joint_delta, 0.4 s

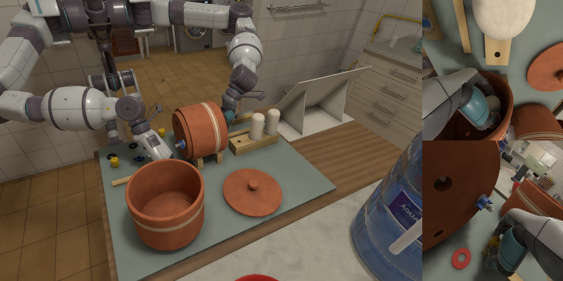R joints 96 27 -84 96 41 -68 60, 790 53 25, 1 0 -100, 97 25 1, 9, tips 24 37 133, 27 78 135, 9 54 83. L joints 112 64 -101 96 127 -46 140, 776 249 121, 49 -86 -17, 30 -1 95, 42, tips 21 -28 153, 29 -89 154, 6 -90 155. Torso joints 462. Base. Camera 1372 -52 656, -68 35 -64, 44 90 2

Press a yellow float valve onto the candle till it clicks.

R514503500509513492501491t502515494i503483492m500500497 L501501500501499500501485t501474493i500520495m501512496 B500500500
